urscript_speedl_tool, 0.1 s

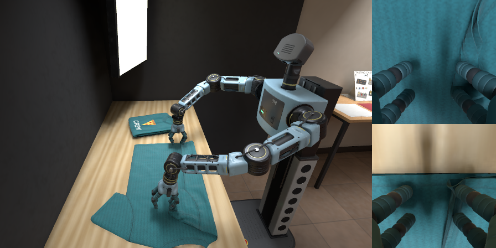R -27 738 1106, 1 100 0, 99 -1 13, 46, tips 18 -31 131, 19 31 131, -19 31 131, -19 -31 131. L -71 734 616, -20 98 -3, 97 20 12, 45, tips 19 31 131, 19 -31 131, -19 -31 131, -19 31 131. Base. Camera 778, 2 48 88, 100 -4 0

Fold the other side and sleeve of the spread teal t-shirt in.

speedl(in_tool([0.001, 0.002, -0.103, 0.00, 0.00, 0.00]), a=5) # right
rq_move(151) # right
set_thumb([0.000, 0.000, 0.000]) # right
set_index([0.000, 0.000, 0.000]) # right
set_middle([0.000, 0.000, 0.000]) # right
set_ring([0.000, 0.000, 0.000]) # right
speedl(in_tool([-0.001, -0.017, -0.092, 0.00, 0.00, 0.00]), a=5) # left
rq_move(151) # left
set_thumb([0.000, 0.000, 0.000]) # left
set_index([0.000, 0.000, 0.000]) # left
set_middle([0.000, 0.000, 0.000]) # left
set_ring([0.000, 0.000, 0.000]) # left
set_base([0.000, 0.000, 0.00])
